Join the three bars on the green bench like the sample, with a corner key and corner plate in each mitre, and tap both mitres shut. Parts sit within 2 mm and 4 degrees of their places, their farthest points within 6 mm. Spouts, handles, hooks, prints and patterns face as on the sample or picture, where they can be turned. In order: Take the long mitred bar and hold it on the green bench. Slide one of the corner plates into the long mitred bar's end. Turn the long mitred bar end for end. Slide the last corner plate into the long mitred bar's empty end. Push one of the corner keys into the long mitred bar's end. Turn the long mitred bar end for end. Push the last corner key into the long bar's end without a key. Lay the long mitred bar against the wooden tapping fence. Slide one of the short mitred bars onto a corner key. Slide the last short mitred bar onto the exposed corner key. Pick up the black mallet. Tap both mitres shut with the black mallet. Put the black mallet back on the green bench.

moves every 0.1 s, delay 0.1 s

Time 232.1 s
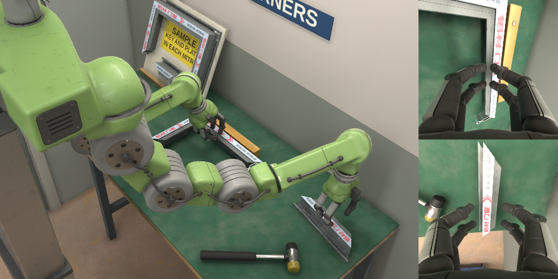C542 R586755457500600500584500554048t519468647i518532646m482532647r482468646e512700434 L504759546533590527570457558005t519510646i518490646m482490646r482510646e413718500

hold
hold
hold
hold
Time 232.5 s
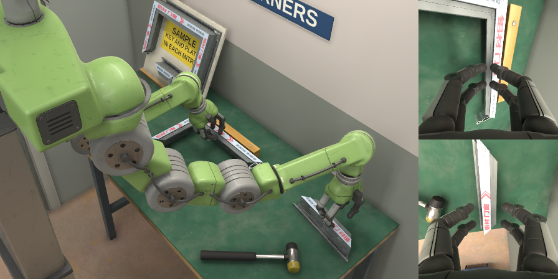C542 R587755456499600500586501550048t519468647i518532646m482532647r482468646e513700433 L504759546533590527570457558005t519510646i518490646m482490646r482510646e413718500

R499509499500499499500 L499505500
R500519499 L500509501
R500524499 L501510502
R500524499 L503507504
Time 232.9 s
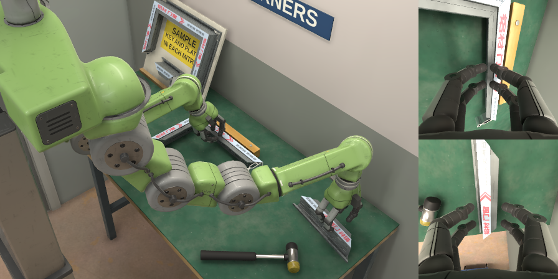C542 R587760456500600500586500551048t519468647i518532646m482532647r482468646e513701433 L504761547533590527570457558005t519510646i518490646m482490646r482510646e413718500

R499520499 L504505504
R497514499500500499500t500503500i500498500m500497500r500503500 L505502504
R495509498t500505500i500495500m500495500r500505500 L502501503
R495506498m500495500 Lr500503502
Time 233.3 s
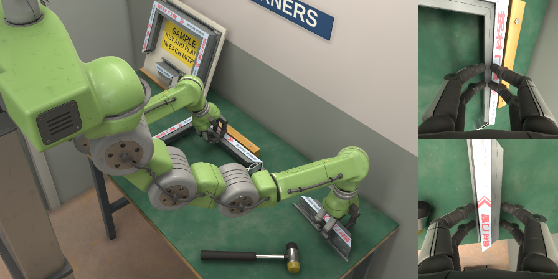C542 R587768455500600500586500551046t519470647i518531646m482531647r482469647e513703433 L506763548533591527570457558006t519510646i518488646m482488647r482508645e415718501

R497503499t500505500i500495500m500495500r500505500 Lr500504502
Rt500505500i500496500m500495500r500505500 Li500501500m500502500r500505502
Rt500505500i500496500m500495500r500505500 Li500502500
Rt500505500i500496500m500495500r500505500 Li500502501r500506503
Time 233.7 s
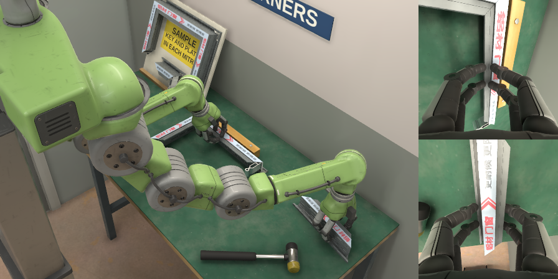C542 R586770455500600500586500551033t519476647i518525646m482525647r482475646e512704432 L506763548533590527570457558006t519510646i518488646m482488647r482507645e415718501

Rt500505500i500496500m500495500r500505500 Lm500503500r500507503
Rt500505500i500496500m500495500r500505500
Rt500505500i500496500m500495500r500505500 Lr500508503
Rt500505500i500496500m500495500r500505500 Li500502499
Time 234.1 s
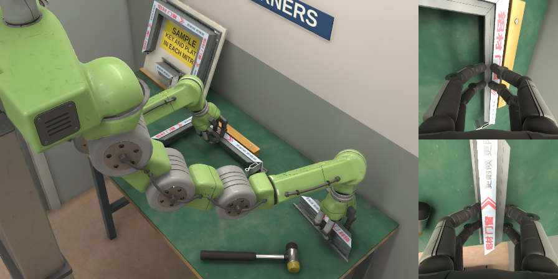C542 R586770455501600500586500551021t519483647i518520646m482519647r482481646e512704432 L506763548533591527570457557005t519510646i518489647m482489647r482508646e415718501

Rt500505500i500496500m500498500r500505500 Lr500508503
Rt500499500i500496500m500500499r500505500 Li500502499m500503499r500509503
Rt500505498i500494498m500492497r500506498
Rt500515493i500479491m500476490r500520491 Lr500510503
Rt500525488i500467483m500465482r500532482 Lr500510504
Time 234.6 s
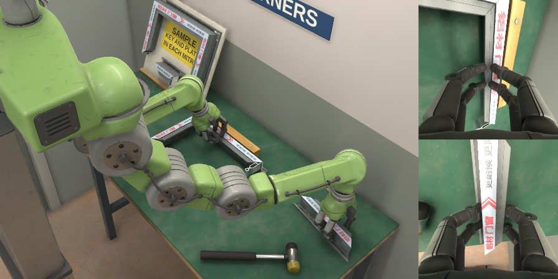C542 R586770455500600500586500551017t519485647i518518646m482518647r482485647e512704433 L506763548533591527570458557005t519510646i518489647m482489647r482508646e415718501

R500500501t500527485i500464479m500462478r500536478 Lm500502499r500510504
Ri500465480 Lr500511504
Rt499526486
Lr500512504
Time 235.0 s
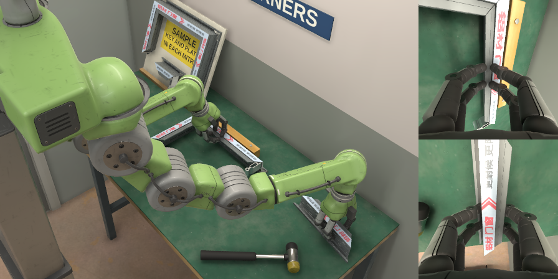C542 R586770455500600500586500551014t519486646i518517646m482516646r482486646e512704433 L506763548533591527570457557005t519510646i518490647m482490646r482509646e415718501

hold
R499497501
R499487501 Lr500513504
R499476501 L501502502
R497469502500499500500
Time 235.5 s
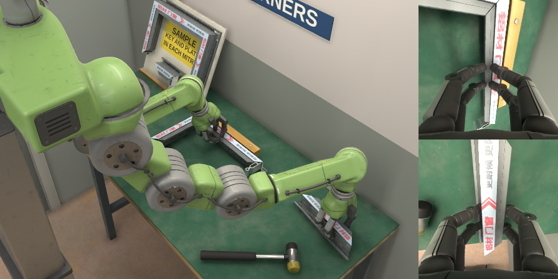C542 R586767455501600500586499551014t518486646i518517646m482516646r482486646e512704433 L506763548533590527570457557005t519510646i518490647m482490646r482509646e415718501

R492469504500495500500 Lr500514505
R480477511500486500500
R466488518500478501500e476505503 Le502501501
R457496523499473501500 L501502502500500500500r500515505
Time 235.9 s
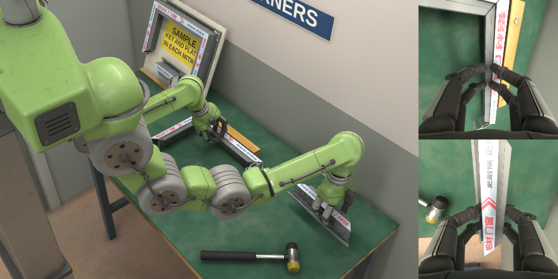C542 R580756458501600500578499563014t518486646i518517646m482516646r482486646e508704433 L506763548533590527570457557005t519510646i518490647m482490646r482509646e415718501

R453499525499470500500
R452501525500468501500
R453500525500468501500 Lm500501499r500516505
R453500525500469501500 Lm500501499
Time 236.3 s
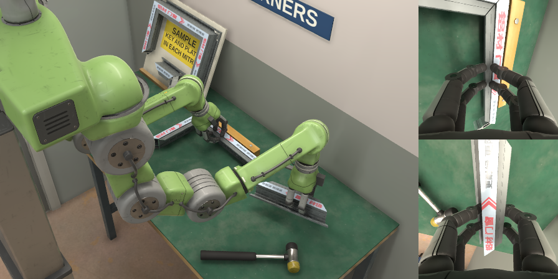C542 R560755468501600500544499590014t518486646i518517646m482516646r482486646e494708434 L506763548533591527570458557005t519510646i518490647m482490646r482509646e415718501

R452501524500469501500 Lm500501500
R453501525500469501500 Lr500517505
R453500525500469501500 Lm500500501r500517506
R453500525500469501500
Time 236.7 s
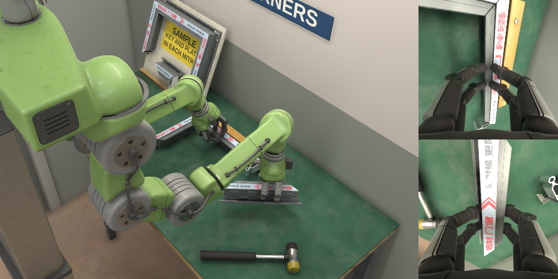C542 R540756478501600500499500600014t518486646i518517646m482516646r482486646e481711433 L506763548533591527570458557005t519510646i518490647m482490646r482509646e416718501

R453501524500469501500
R453501524500469501500 Li500501500r500518506
R455502524500471501500
R463509520500476501500 Lr500519505
